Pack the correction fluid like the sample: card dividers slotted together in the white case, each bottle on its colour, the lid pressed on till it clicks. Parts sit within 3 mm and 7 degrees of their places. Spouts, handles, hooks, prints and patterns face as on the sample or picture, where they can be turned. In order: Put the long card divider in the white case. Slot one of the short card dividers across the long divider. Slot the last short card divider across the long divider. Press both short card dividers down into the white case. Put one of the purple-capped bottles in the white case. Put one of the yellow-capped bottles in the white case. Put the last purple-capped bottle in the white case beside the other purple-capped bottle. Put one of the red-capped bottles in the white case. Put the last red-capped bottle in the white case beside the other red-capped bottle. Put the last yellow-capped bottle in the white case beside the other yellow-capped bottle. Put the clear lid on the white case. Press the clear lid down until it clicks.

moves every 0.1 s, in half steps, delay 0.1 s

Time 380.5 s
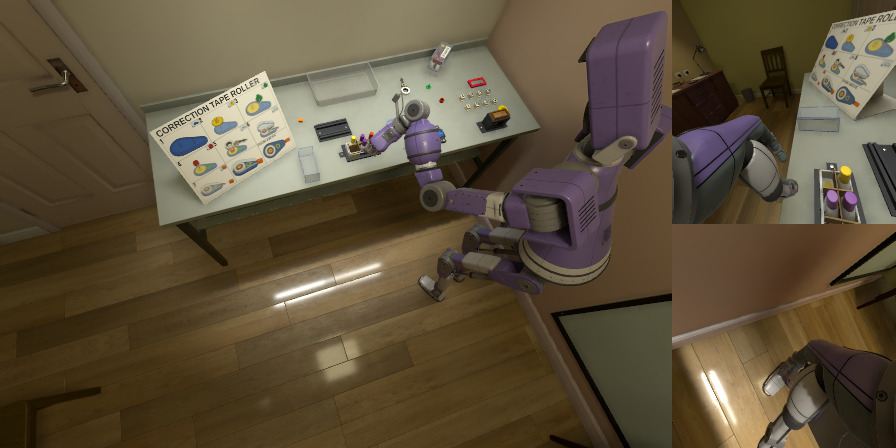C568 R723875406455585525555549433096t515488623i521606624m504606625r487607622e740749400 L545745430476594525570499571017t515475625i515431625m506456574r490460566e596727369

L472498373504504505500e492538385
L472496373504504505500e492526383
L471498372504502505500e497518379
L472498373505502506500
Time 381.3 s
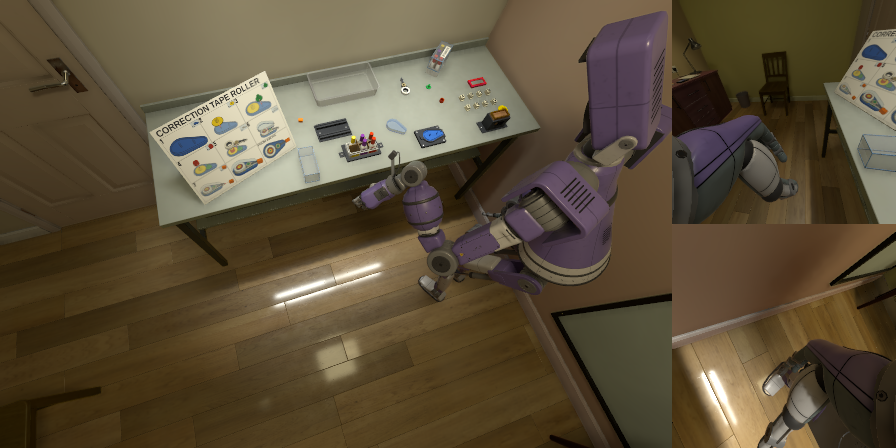C568 R723875406455585525555549433096t515488623i521606624m504606625r487607622e740749400 L533744376471590533575500567017t515475625i515431625m506456574r490460566e598738319

L474498372505504503500e548484397
L472498371504502505500e552484409
L471498372504502505500e555486425
L471500372504504505500e555488437
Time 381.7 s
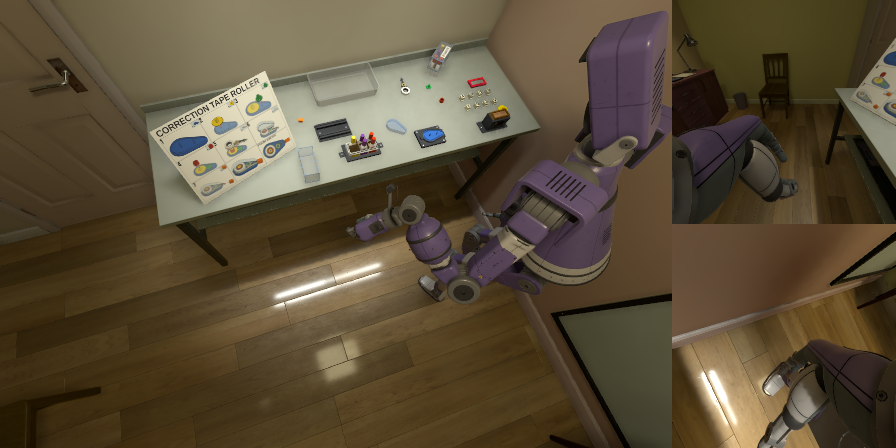C568 R723875406455585525555549433096t515488623i521606624m504606625r487607622e740749400 L526744346469587538577499564017t515475625i515431625m506456574r490460566e607735297

L471498372505504506500e551486448
L472498373505502506500e544486456
L472498373505502506500e537482463
L474498382504502505500
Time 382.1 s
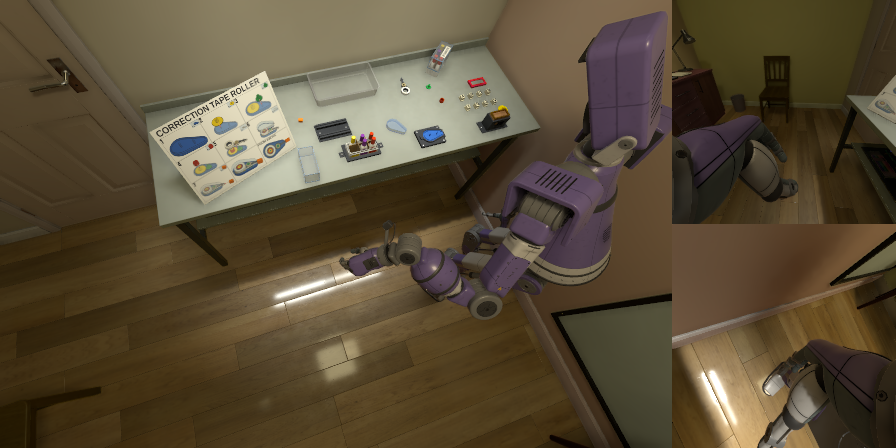C568 R723875406455585525555549433096t515488623i521606624m504606625r487607622e741749400 L520743319467585542579500561017t515475625i515431625m506456574r490460566e618732286

L481498413503502503500
L489500452
L495500478501500502500
hold
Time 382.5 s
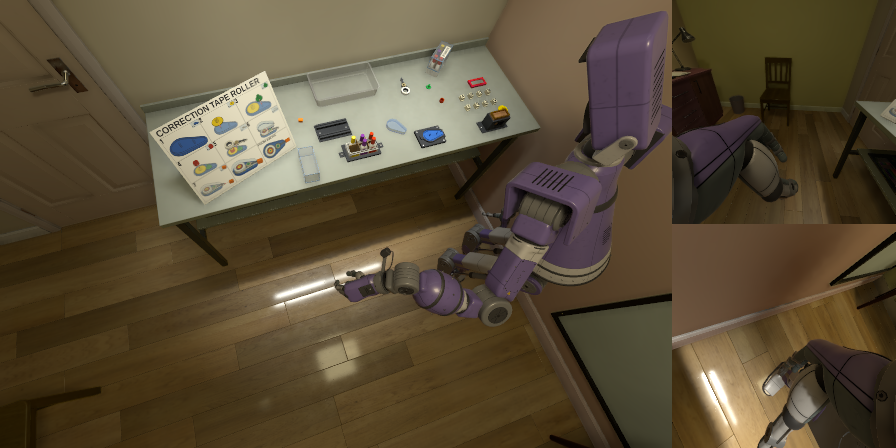C568 R723875406455585525555549433096t515488623i521606624m504606625r487607622e740749400 L516742304467583545580500560017t515475625i515431625m506456574r490460566e622729281

hold
hold
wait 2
L500502503
hold
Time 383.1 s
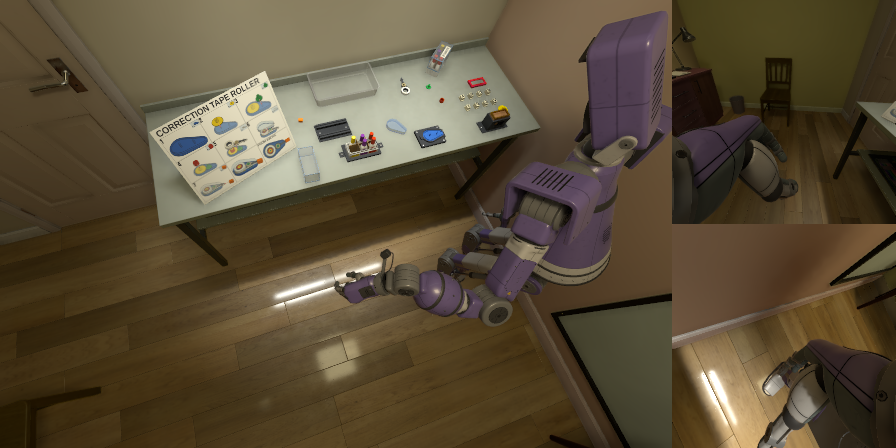C568 R723875406455585525555549433096t515488623i521606624m504606625r487607622e740749400 L516743303466583545580500560017t515475625i515431625m506456574r490460566e622729281

hold
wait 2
B500501499
B500502499
B499504498
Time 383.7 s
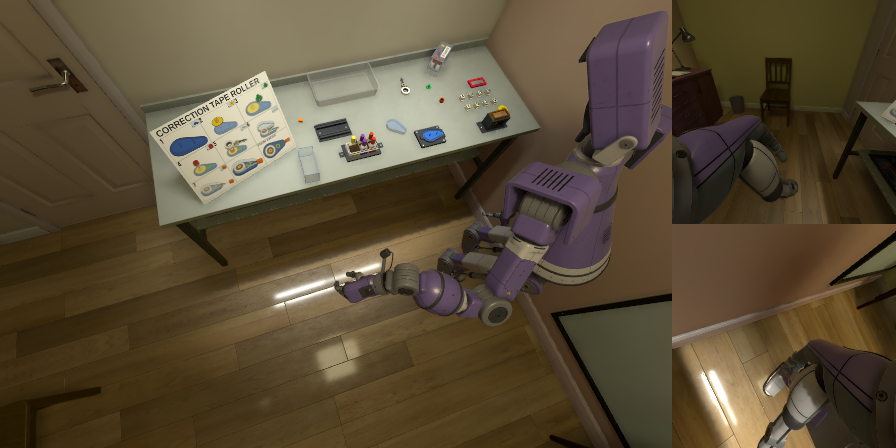C568 R723875406455585525555549433096t515488623i521606624m504606625r487607622e740749400 L516743303466583545580500560017t515475625i515431625m506456574r490460566e622729281

B498505497
B498506497
B498507496
B498508496
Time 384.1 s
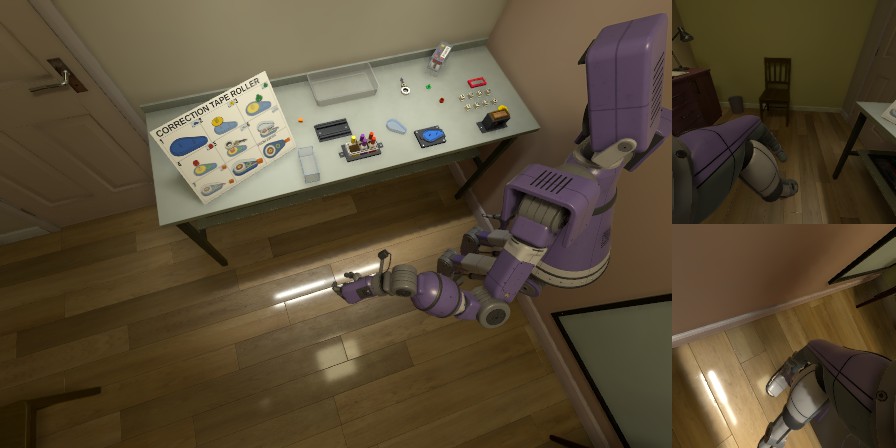C568 R722875404455585526555549432096t515488623i521606624m504606625r487607622e740749398 L514743302467583545580500560017t515475625i515431625m506456574r490460566e620729280

B498509495
B497510494
B497511493
B497513493
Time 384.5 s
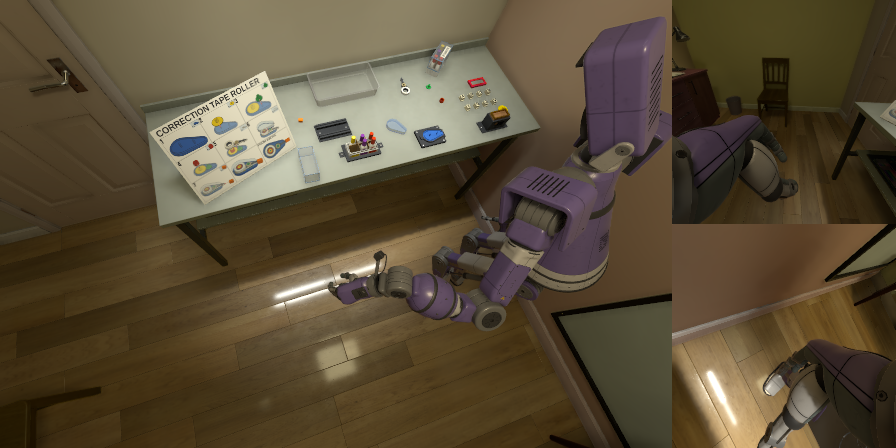C568 R720875400455585526554549431096t515488623i521606624m504606625r487607622e738749394 L511743302467583546581500558017t515475625i515431625m506456574r490460566e617729278

B496514492
B496515491
B496516491
B495518491
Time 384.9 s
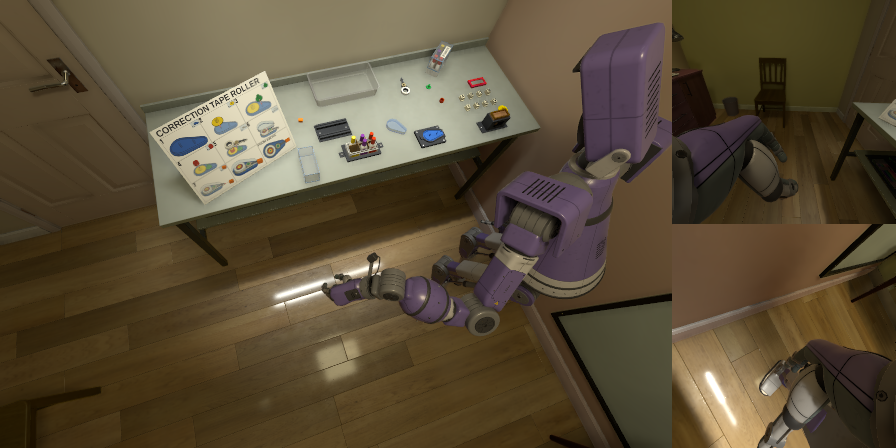C568 R718875394456585528552549430096t515488623i521606624m504606625r487607622e735749388 L506743301468583546583500556017t515475625i515431625m506456574r490460566e612729274

B495519490
L499500499 B495519489
B495520488
B494522488
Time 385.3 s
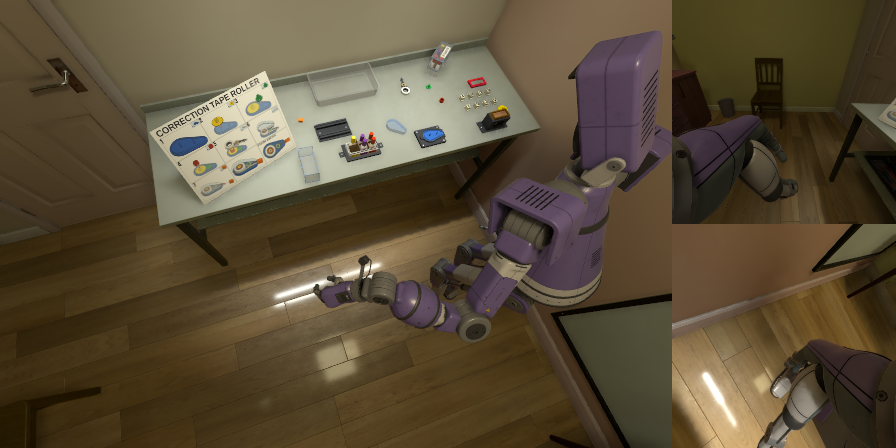C568 R714875386457585529550549429096t515488623i521606624m504606625r487607622e732749380 L500743300470583547584500554017t515475625i515431625m506456574r490460566e605729270

B494523487
B494524487
B494524486
B493525486
